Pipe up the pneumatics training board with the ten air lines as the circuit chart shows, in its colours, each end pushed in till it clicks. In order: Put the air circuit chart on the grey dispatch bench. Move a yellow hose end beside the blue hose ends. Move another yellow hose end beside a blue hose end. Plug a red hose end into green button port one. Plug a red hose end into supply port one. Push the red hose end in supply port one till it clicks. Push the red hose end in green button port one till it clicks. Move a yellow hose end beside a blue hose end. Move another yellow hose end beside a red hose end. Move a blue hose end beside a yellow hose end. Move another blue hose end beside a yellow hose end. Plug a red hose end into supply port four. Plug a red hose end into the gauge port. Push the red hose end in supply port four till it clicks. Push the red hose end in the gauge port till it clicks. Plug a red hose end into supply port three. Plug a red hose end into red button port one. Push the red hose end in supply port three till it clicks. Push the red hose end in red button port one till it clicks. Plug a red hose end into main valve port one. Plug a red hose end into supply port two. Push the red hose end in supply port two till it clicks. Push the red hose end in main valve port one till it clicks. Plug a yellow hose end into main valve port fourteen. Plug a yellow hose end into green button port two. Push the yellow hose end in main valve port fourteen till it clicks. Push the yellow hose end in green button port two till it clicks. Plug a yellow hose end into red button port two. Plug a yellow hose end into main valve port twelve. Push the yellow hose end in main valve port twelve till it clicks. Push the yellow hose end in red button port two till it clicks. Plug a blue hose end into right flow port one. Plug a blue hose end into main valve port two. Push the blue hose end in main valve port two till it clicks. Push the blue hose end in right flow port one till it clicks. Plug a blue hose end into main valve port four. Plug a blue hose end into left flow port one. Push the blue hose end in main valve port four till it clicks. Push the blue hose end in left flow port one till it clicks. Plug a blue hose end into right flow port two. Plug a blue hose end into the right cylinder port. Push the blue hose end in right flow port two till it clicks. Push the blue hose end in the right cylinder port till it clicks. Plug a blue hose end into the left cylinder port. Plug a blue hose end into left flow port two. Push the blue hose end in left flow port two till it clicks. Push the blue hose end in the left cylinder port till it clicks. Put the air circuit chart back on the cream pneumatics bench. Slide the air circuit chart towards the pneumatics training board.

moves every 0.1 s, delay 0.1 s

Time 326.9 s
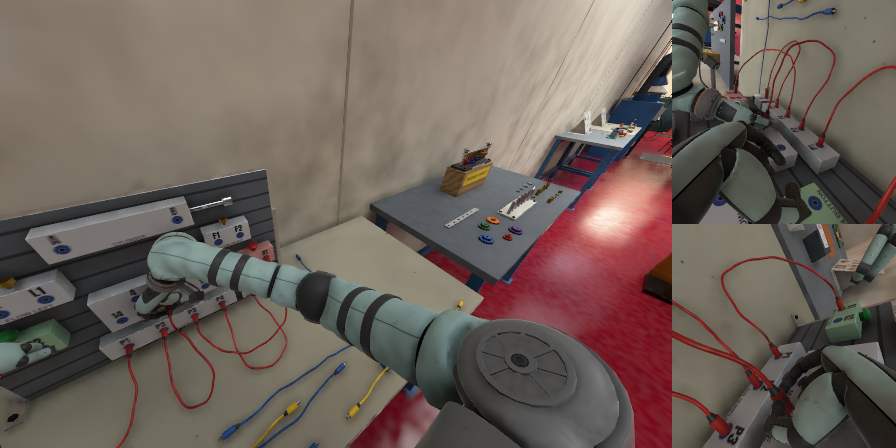C535 R408623331497594535416517449002t514528590i517548592m506538552e499587317 L376605294454580537422483440013t514478591i514443592m505463562e390599204 E462531

R499498506t503510496i501489493m500499501
R499498506t502512494i501487491
R499498506t502514493i502486490
Rt501516492i503484489
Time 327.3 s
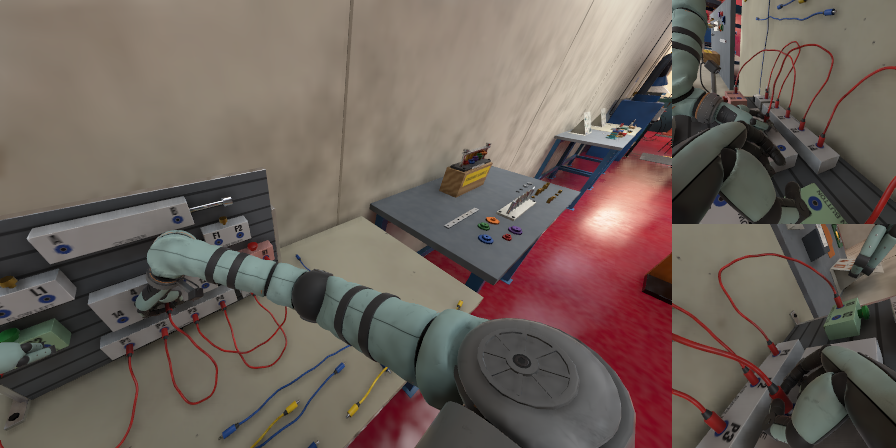C535 R407623334497593535416517449002t516528590i516548592m506538553e497586317 L376605294454580537422483440013t514478591i514443592m505463562e390599205 E462531

Rt501517491i503482487
Rt502519489i504481485
hold
hold
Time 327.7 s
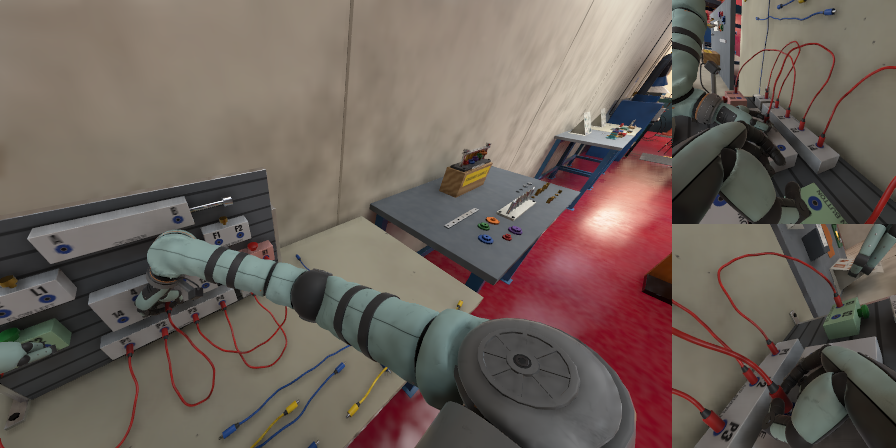C535 R406623334497593535416517449002t516529590i516548592m506538553e497586317 L376605294454580537422483440013t514478591i514443592m505463562e390599205 E462531

hold
R502498503t500511495i502488493
R502498502t500501500i500499500
R502498501t500499500i500501500
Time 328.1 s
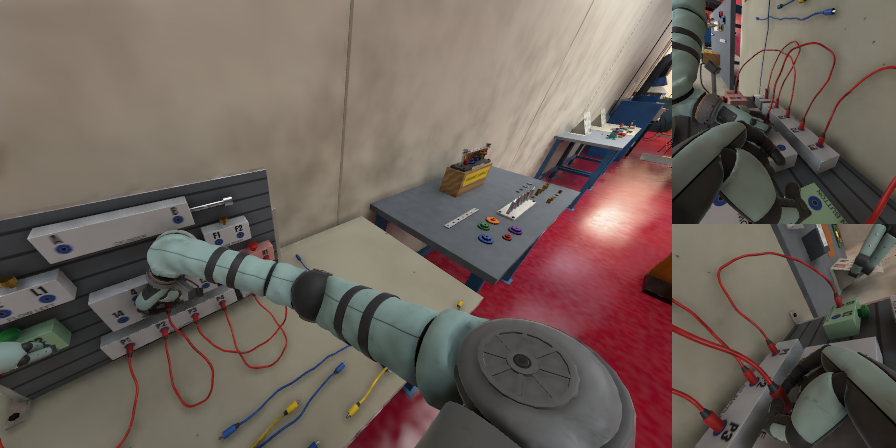C535 R406623333497593536416517449002t517528590i516548592m506538553e497586317 L376605294454580537422483440013t514478591i514443592m505463562e390599205 E462531

R502499500t500498500i500502500
Rt500498500
R502498499501500501500t500497500i500502500
R503498498502498505500t499494500i499507499m500499503
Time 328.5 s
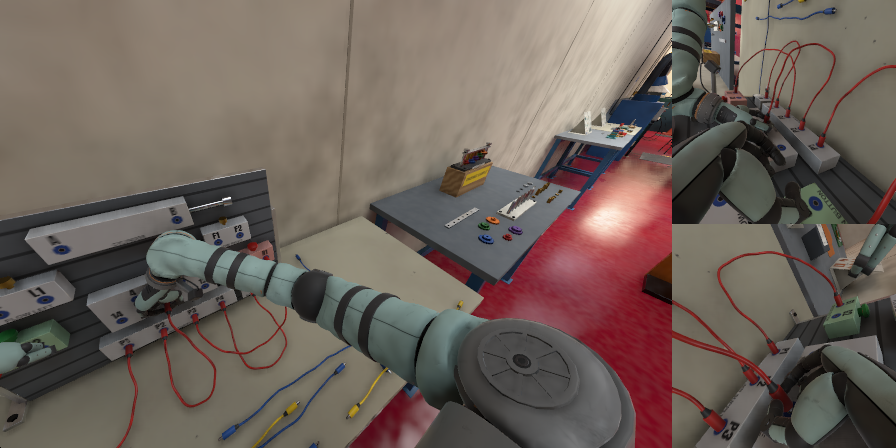C535 R407623333496593536416517449006t517526590i516551593m506538553e497586317 L376605294454580537422483440013t514478591i514443592m505463562e390599204 E462531

R505498496503496510500t498494500m500500505
R508498494505494515500t498498500i499504499m500500505
R510499493507493518500t499501500m499500505
R509499494506494517500m499500505
